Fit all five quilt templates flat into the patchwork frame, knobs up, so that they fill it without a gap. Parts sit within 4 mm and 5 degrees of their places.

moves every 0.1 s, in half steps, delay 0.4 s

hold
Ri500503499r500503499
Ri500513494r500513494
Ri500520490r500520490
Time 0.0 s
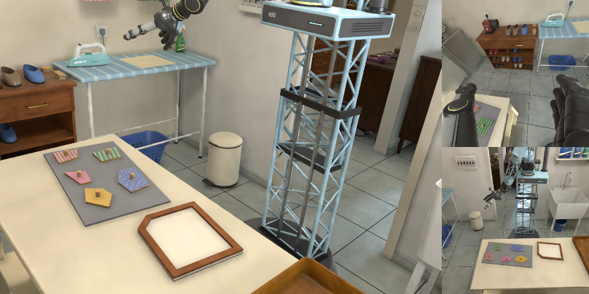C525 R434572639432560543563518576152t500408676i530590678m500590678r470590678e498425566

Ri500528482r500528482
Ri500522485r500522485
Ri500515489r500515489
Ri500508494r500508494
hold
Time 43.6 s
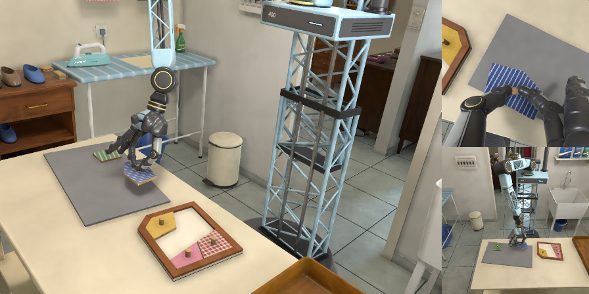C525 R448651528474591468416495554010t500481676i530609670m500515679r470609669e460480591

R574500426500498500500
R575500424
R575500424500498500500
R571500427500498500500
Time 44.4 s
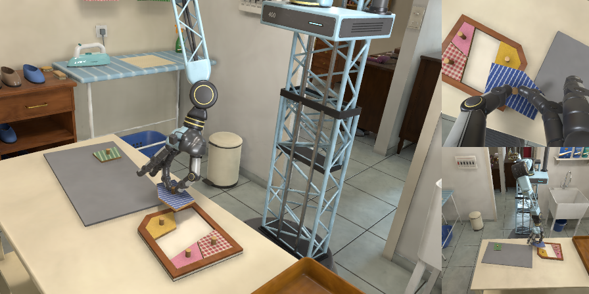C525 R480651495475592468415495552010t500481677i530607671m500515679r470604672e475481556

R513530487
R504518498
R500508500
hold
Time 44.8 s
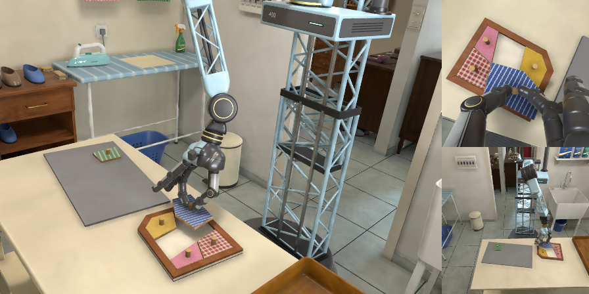C525 R492657483476592468414495551010t500481677i530607671m500515679r470604672e482488544

hold
hold
R500502500504500505500
R499502497509500508500
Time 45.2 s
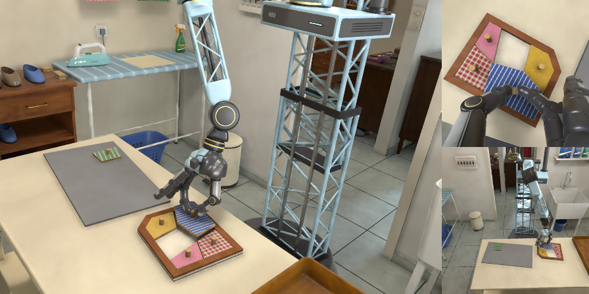C525 R492660483476592468414495551010t500481677i530607671m500515679r470604672e482491543

R501502494511500509500
R500500496508502510500
R498504499506502506500
R500508500
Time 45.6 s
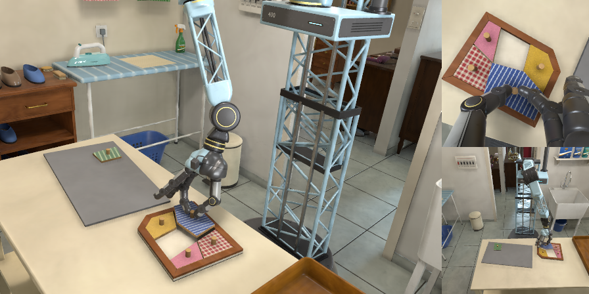C525 R492660483473592471414491550010t500482677i530607671m500515679r470604672e486490539

R504508498
R508504498
R504502500497500498500
R501506503493500496500
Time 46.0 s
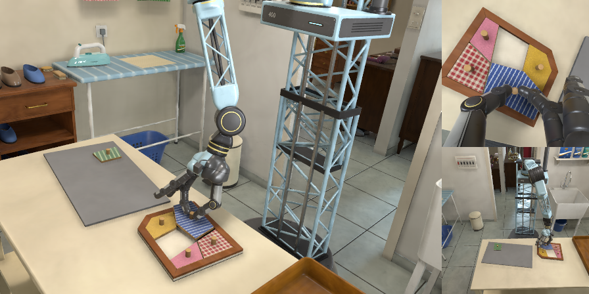C525 R492661482469592475415485550010t500482677i530607671m500515679r470604672e491489533

R498508503493500493500
R498510503493500493500
R498508503493500493500
R497506505494500494500
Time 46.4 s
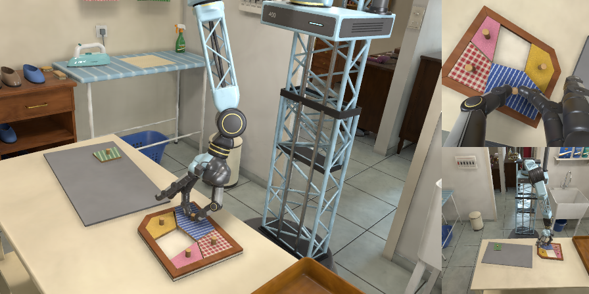C525 R493662482470592473415487551010t500482676i530607671m500515679r470604672e489491535

R497504505
R499502502498498499500
hold
R499502502498500499500
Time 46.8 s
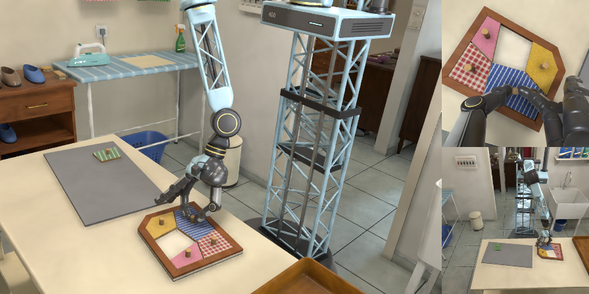C525 R492664483475592469414494551010t500482676i530607671m500515679r470604672e483495541

hold
hold
Rt500505498i500505497m500493497r500499500
Rt500502499i500502499m500498499
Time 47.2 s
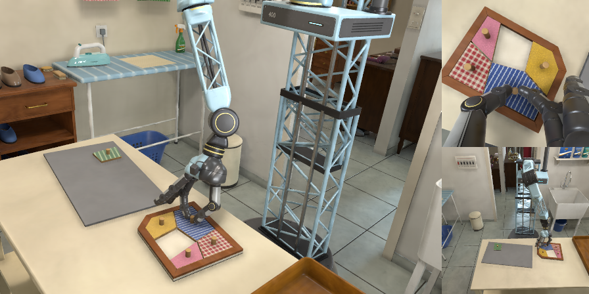C525 R492664483476591468414495551010t500482676i530607671m500515679r470604672e482495543

Rt500499500i500501500m500501500r500501500
Ri500499501r500501500
Rt500499500m500501500
Rt500499500m500501500
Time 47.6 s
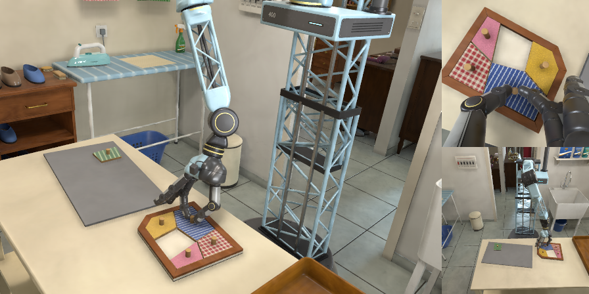C525 R492664483476591467414495551011t500481676i530608670m500515679r470602672e481495543

Rt500497500i500501499m500503500r500501499
Rt500495499i500507495m500505499r500507495
Ri500512492m500504499r500514491
Rt500499499i500512491r500515490
R500498500i500510492r500512491
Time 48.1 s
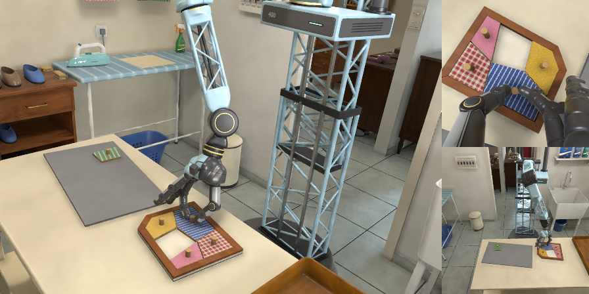C525 R492665483476591467414495551015t500479677i530606671m500517679r470604672e481496543

R500486500t500498500m500503500r500508493
R498468503500502500500t500498500
R487448518500512500500i500505496m500502500r500504497
R470436533500524500500i500505496
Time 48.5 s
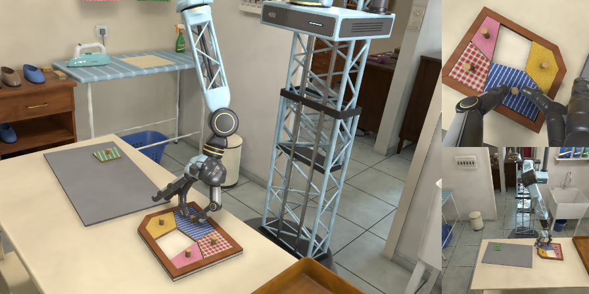C525 R492665483476591467414495551022t500476676i530617664m500521678r470619662e481496543

R452450555500534500500i500505496
R437474571502540501500i500503497
R430492579502544501500
R428498578500544500500
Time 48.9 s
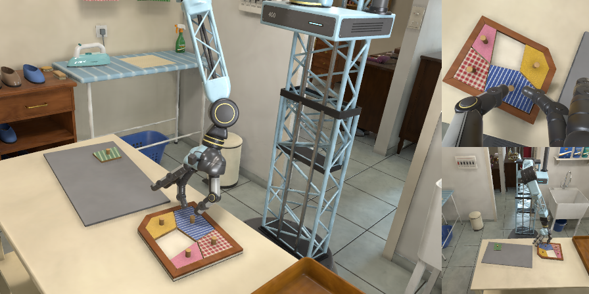C525 R489654487473591470419495559026t500474676i530622660m500523678r470625657e480486546

R430500579500544500500
R429500581502544501500
R430500579502544501500
R428500578502544501500
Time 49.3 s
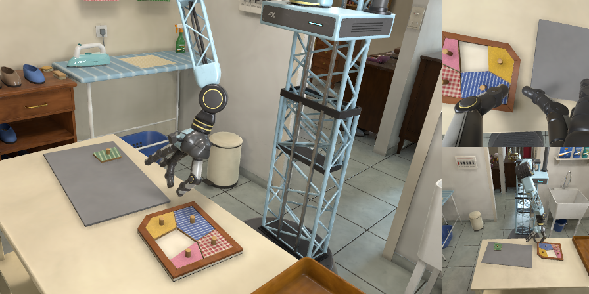C525 R474651503465591480442496581026t500474676i530624657m500523678r470625657e474482557

R428500578502544501500
R428500578502544501500
R430500579502544501500
R428498578501544503500
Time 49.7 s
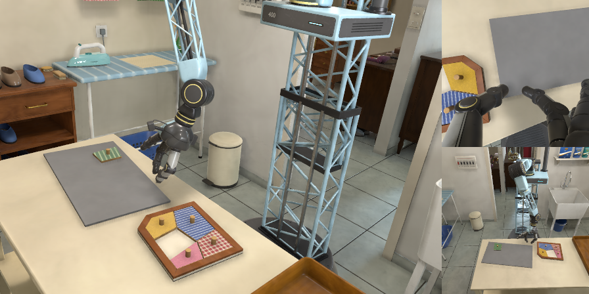C525 R458651521460591493472495596026t500474676i530625657m500523678r470625657e468481568

R428498578501544503500
R427500580502544501500
R428502578500542500500
R427500580500542500500e484508549
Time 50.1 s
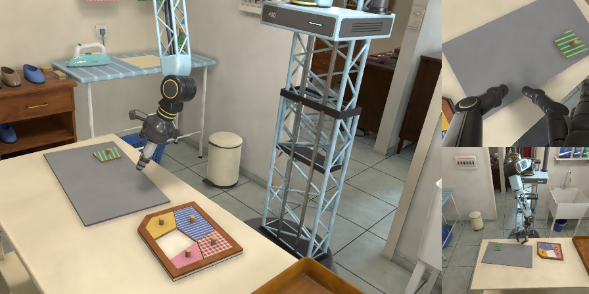C525 R443651539459591507506495600026t500474676i530625657m500523678r470625657e465481577

R427498580502544501500e485512547
R428500578502544501500e486516550
R429504576502542501500
R430510574502540501500
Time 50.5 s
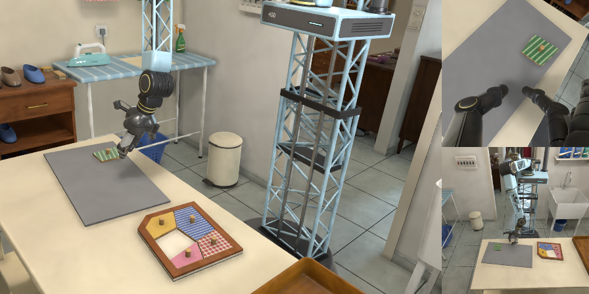C525 R427651556463591520538495592026t500474676i530625657m500523678r470625657e461482587

R443520561502532501500
R462528542500522500500
R482526522500510500500
R493518507
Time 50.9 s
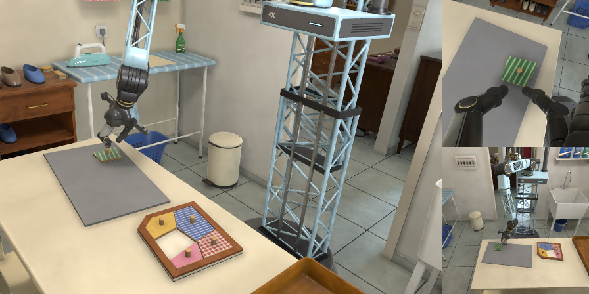C525 R411652574471591531566495575026t500474676i530625657m500523678r470625657e458487598

hold
R500502500
hold
hold
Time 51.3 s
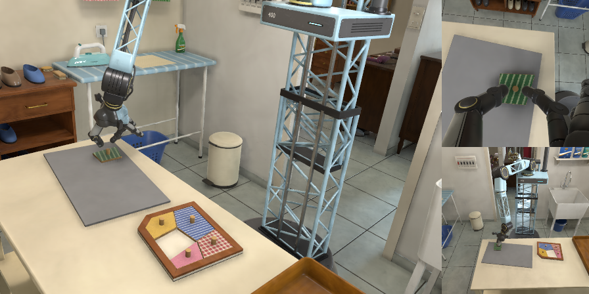C525 R406657580475591534573495568026t500474676i530625657m500523678r470625657e457494602

hold
R502516501
R502532504
R502534504
R500524500
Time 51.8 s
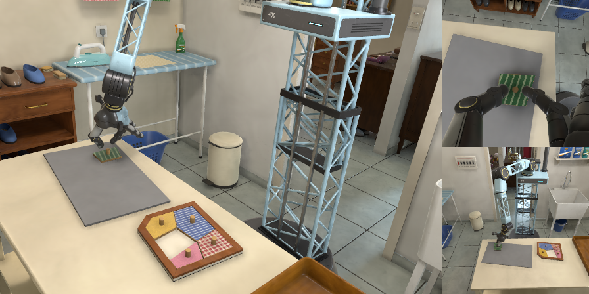C525 R406658580475591534573495568026t500474676i530625657m500523678r470625657e457494601

R500512500
hold
hold
hold
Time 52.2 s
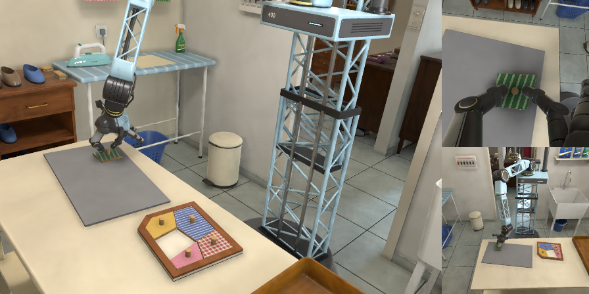C525 R406664580475591534573495568026t500474676i530625657m500523678r470625657e456499601

hold
Rt500502500m500498500
R500502500t500505500m500495500
hold
R503500499t500505500m500495500
Rt500505500m500495500
Rt500505500m500495500
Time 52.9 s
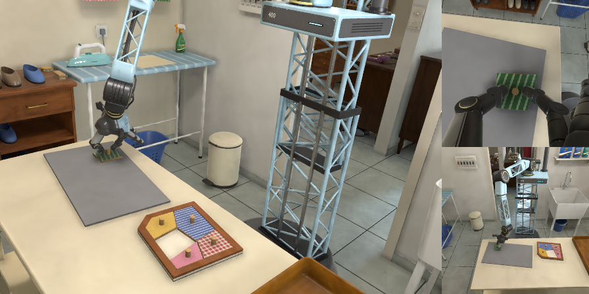C525 R406664580475591534573495568023t500475676i530625657m500522678r470625657e456500601

Rt500505500m500495500
Rt500501500m500497499
Rt500504498i500494505m500493497r500497503
Ri500493506r500493506
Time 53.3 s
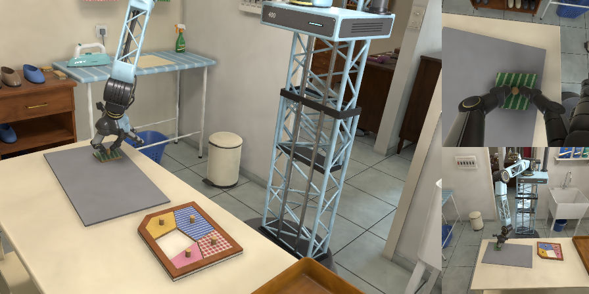C525 R406665580475591534573495568012t500481676i530625657m500517679r470625657e456500601

R500498500t500506498i500493506m500491497r500491507
R500484500i500492506r500492506
R501468498500498500500i500492506r500493505
R509450485500486500500i500492506r500492505
R521442470500470500500i500492505r500492505
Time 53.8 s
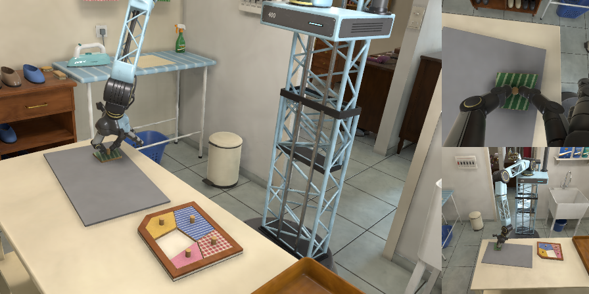C525 R406664580475591534573495568011t500481676i530619662m500516678r470619662e456500601

R529452457500460500500i500494504r500493505
R536472449500456500500r500494504
R539488444501454498500i500496502r500495503
R540496440501454498500i500497501r500498501
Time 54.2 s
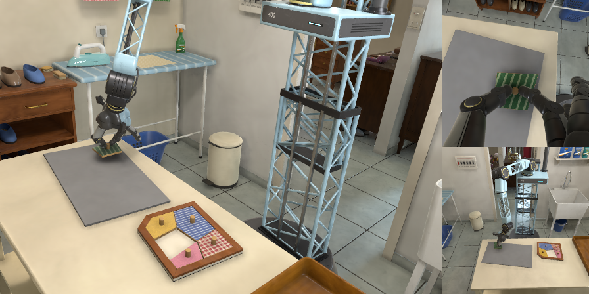C525 R408655577471590531565495576010t500482676i530610669m500516678r470609668e457489600

R539498442500454500500
R539498442500454500500i500499501r500499500
R539500442498454499500
R539500442498454499500
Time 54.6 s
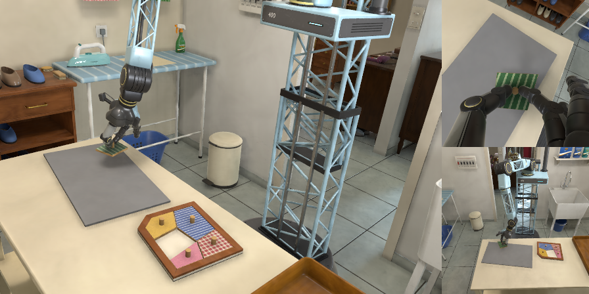C525 R416651565462591520535494594010t500482676i530604672m500516678r470603672e460482593

R537500443498454499500
R539500442498454499500
R539500442497454501500
R539500442497454501500
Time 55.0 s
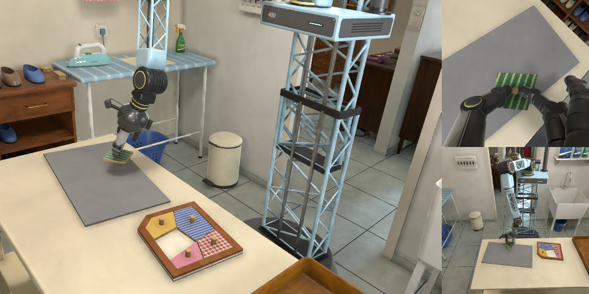C525 R424651551458591505500494600010t500482676i530603672m500516678r470602673e461480588

R538500443500454500500
R538500443500454500500
R536500442498454499500
R535498444498454499500
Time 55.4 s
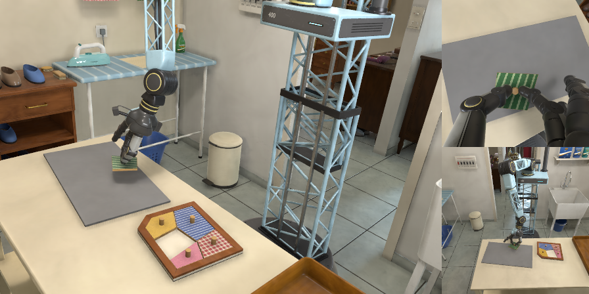C525 R433651538459590490465495594010t500482676i530603673m500516678r470602672e462480586

R533498443498454499500
R535500439498454499500
R537500440498454499500
R536500442498452499500
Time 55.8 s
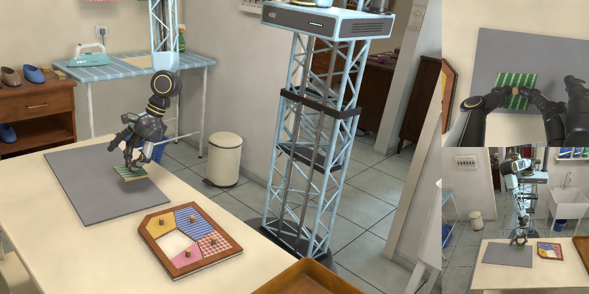C525 R441651525465591476435494575010t500482676i530603673m500516678r470602672e463480582

R536498442498452499500
R534498441498454499500
R534500441500454500500
R534500441500454500500
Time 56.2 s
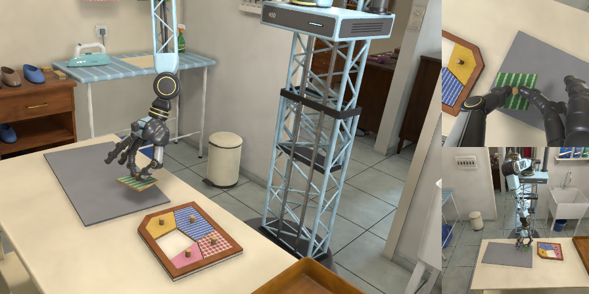C525 R449651511476591465412494547010t500482676i530603673m500516678r470602672e464481578

R534498441498454499500
R534498441499454497500
R534500441501454498500
R535500439500454500500
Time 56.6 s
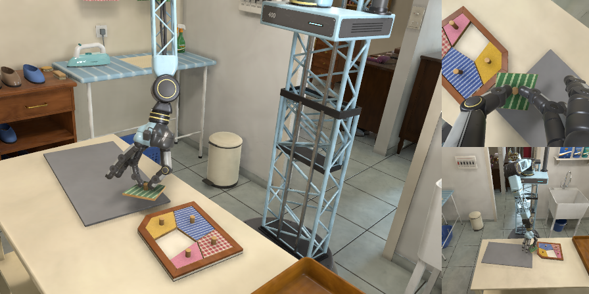C525 R457651498489591459401494514010t500482676i530603673m500516678r470602672e466482573

R533500438498454499500
R533498438498454499500
R533498438498454499500
R535502439500454500500
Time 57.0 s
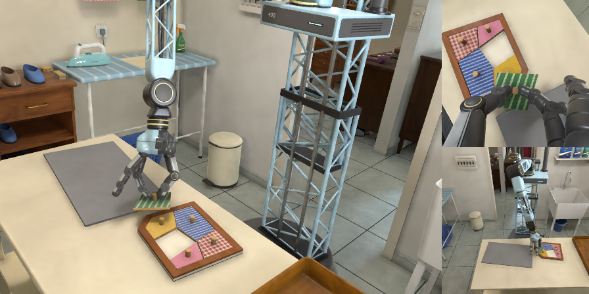C525 R465651485504591458403495478010t500482676i530603673m500516678r470602672e468486567

R535506439500454500500
R533514443500456500500
R526526450498464499500
R520538463498476499500
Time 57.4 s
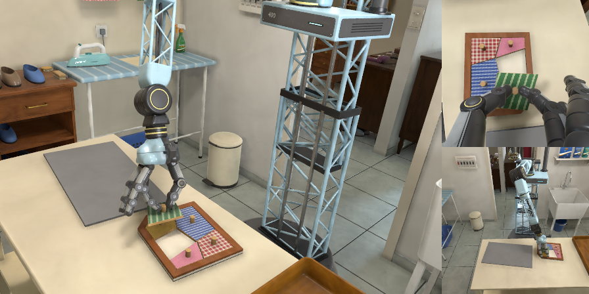C525 R473651471519591462416495445010t500482676i530603673m500516678r470602672e470492561

R513532480500488500500
R503520495
R500508500
hold
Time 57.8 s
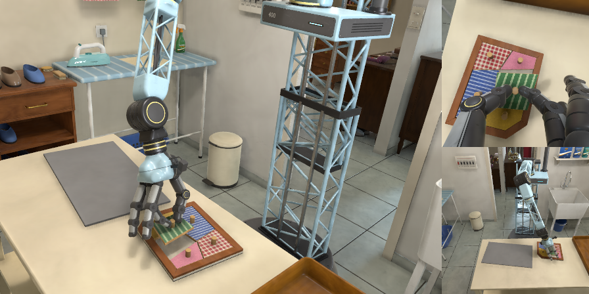C525 R480657461529591469435495424010t500482676i530603673m500516678r470602672e474504553

R500500500
hold
hold
R500502500506498499500
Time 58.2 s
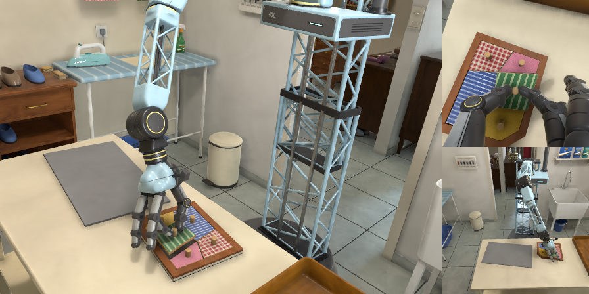C525 R480660460529591470436495424010t500482676i530603673m500516678r470602672e475507552

R501504498511498497500
R502502497512498496500
R500502496512498496500
R501506498508500498500
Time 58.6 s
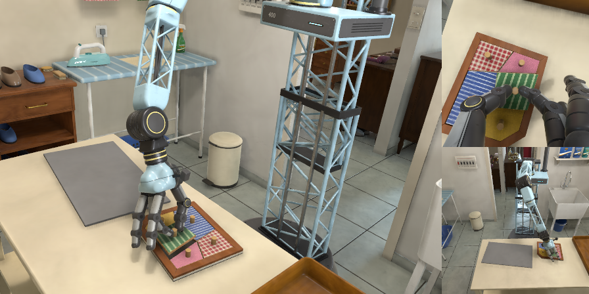C525 R480660460529591471436496423010t500482676i530603673m500516678r470602672e476507551

R500508500
R499506497
R500504493
R501504494496500502500
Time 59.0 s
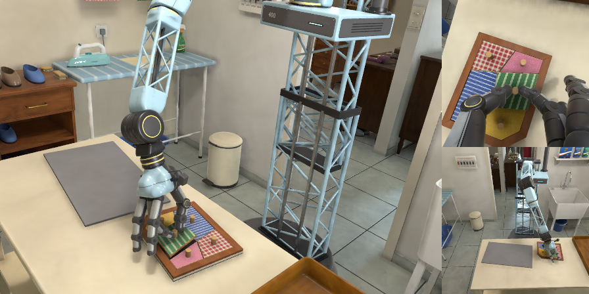C525 R481661459532592479437504423010t500482676i530603673m500516678r470602672e479509546

R501506498493500503500
R500508504489500503500
R500510504489500503500
R500508504492500502500
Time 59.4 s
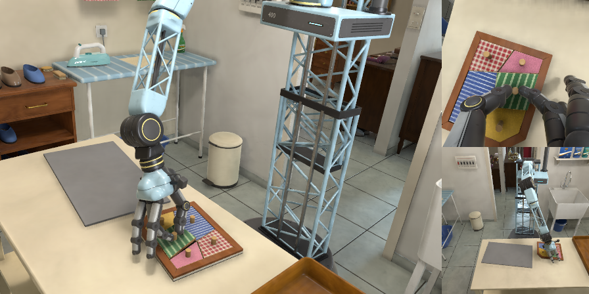C525 R481662458531592478437503423010t500482676i530603673m500516678r470602672e479510546

R501506503492500502500
R499504502
R498502503
hold
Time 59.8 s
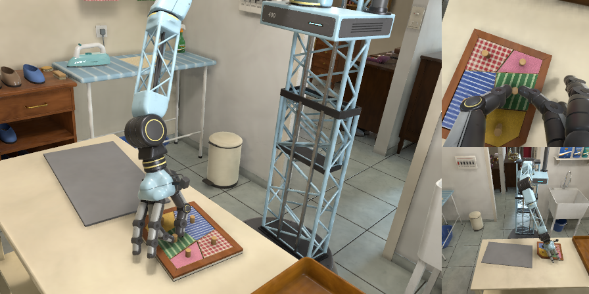C525 R481664459530591472437497423010t500481676i530603673m500515678r470602672e477511550

hold
Rt500504499m500494498
Rt500501499m500498499
Rt500499500m500501500
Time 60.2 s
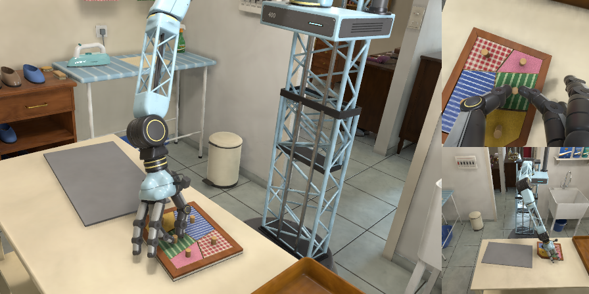C525 R481665459529591470437495423010t500481676i530603673m500515678r470602672e476512551

hold
Rt500499500m500501500
Rt500499500m500501500
Rt500497500m500503500
Rt500496500m500504500
Ri500503498r500503498
Rt500499500i500512492r500512493
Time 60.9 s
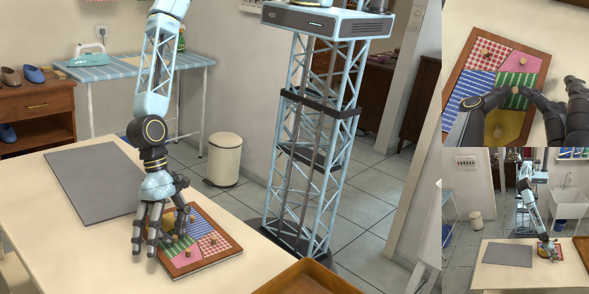C525 R481665459529591470437495423014t500479676i530603673m500517679r470602672e476512551

R500498500i500515490r500517489
R500488500t500498499i500515489m500503499r500516489
R500472500t500500499i500511491m500500499r500511491
R501450503t500497500i500507494m500504500r500507494
R504430505t500494500i500505496m500506500
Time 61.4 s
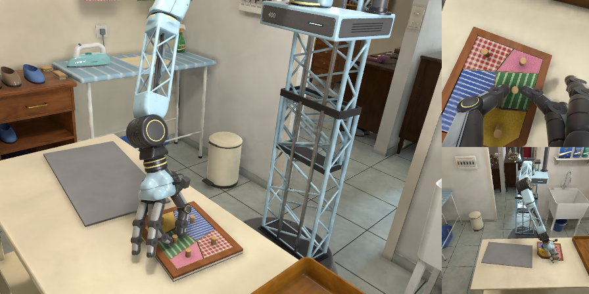C525 R481665459529591470437495423021t500476676i530609669m500521679r470609669e476512551

R507416511t500490500m500510500
R512414519t500488500m500511500
R515418526r500501499
R515428528m500505500
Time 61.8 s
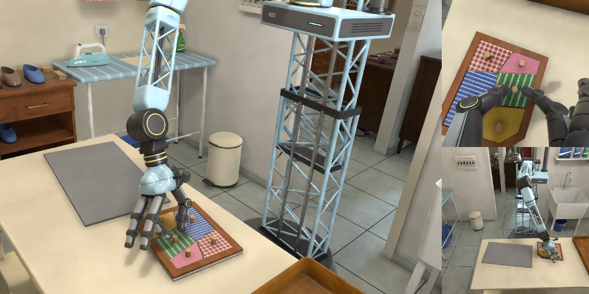C525 R481657460529591470437494423024t500475676i530622659m500523678r470623658e475502553

R512448522
R510468514
R506486506
R501494503
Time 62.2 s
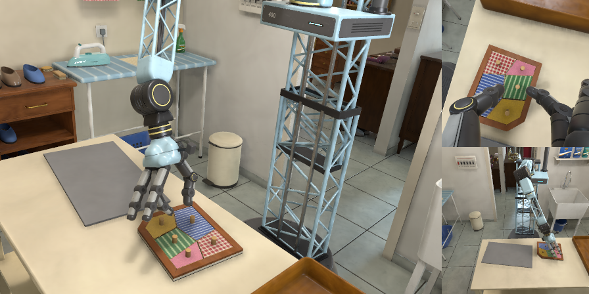C525 R483638464529591469436494423046t500464676i530625657m500534678r470624657e474483557

hold
R500500500
hold
hold
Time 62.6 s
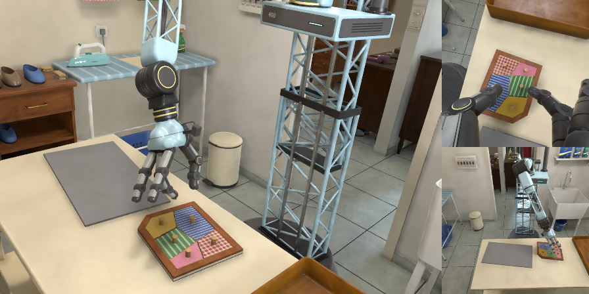C525 R485632467529591470437494423049t500462676i530624657m500535678r470624657e474478559

hold
hold
hold
hold
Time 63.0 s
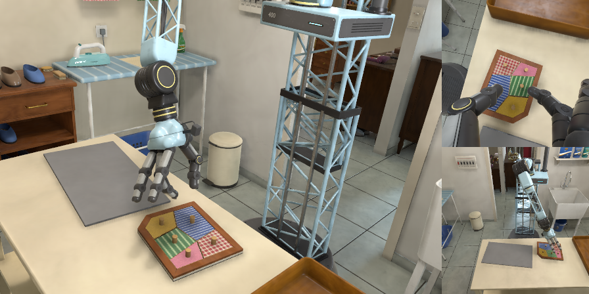C525 R485632467529591470437495423049t500462676i530624657m500535678r470624657e474478559

hold
hold
hold
hold
